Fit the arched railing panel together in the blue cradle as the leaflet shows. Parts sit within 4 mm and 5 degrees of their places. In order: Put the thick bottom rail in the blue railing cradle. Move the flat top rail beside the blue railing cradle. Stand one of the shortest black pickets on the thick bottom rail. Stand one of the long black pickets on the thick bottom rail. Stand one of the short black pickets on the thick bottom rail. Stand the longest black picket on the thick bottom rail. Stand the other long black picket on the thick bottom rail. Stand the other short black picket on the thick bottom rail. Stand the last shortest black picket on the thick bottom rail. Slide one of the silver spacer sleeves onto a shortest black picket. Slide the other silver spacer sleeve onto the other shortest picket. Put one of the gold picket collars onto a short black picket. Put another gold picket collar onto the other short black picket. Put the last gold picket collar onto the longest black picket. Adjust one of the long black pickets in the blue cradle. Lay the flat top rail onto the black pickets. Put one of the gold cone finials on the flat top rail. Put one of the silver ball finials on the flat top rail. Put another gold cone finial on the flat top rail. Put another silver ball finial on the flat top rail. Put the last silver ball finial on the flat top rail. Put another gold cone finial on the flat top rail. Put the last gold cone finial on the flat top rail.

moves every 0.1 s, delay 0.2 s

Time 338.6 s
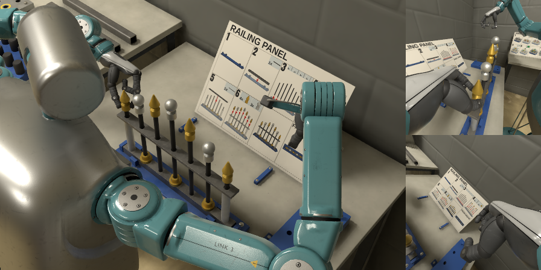C547 R548691432484598506544501590027t516518606i516576608m506544574e537685349 L449727495500572431400502502008t516469624i516437625m507455562e354695536

L499501500500498500500t500497499i500503499
L499501500500498500500t500501500i500499500
Lt500501500i500499500
Lt500502500i500498500
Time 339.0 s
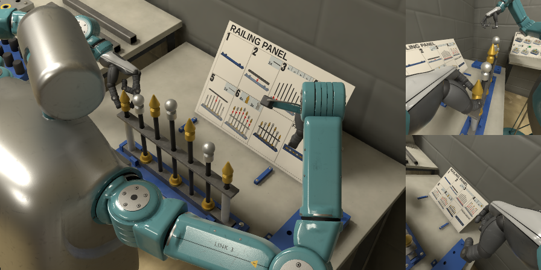C547 R548691432484598506544501590027t516518606i516576608m506544574e537685349 L449727495501572431400502501009t516470624i516436625m507455562e353695536

Lt500502500i500498500
Lt500506500i500495500m500501502
Lt500506500i500494500m500501506
Lt499505500m500500507
Lt499503500m500500506
